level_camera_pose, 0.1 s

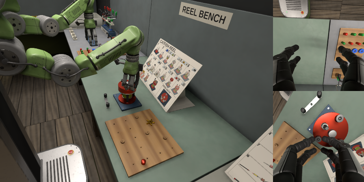R -2 458 689, 0 100 0, 34 0 94, 18, tips 18 -17 147, 18 17 147, -18 14 146, -18 -13 146. L -299 384 1141, 0 100 0, -43 0 90, 108, tips 18 62 147, 18 -62 146, -18 -62 147, -18 62 147. Base. Camera 588, 3 57 82, 100 -6 0
R499615422500600500534500594018t500500500i500500500m500500500r500500500 L425596535500600500457500590108t500500500i500500500m500500500r500500500 B500500500

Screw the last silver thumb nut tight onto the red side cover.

R500615424500600500486500599018i500499500m500502501r500497501 Lt501500500i500500501r500501500
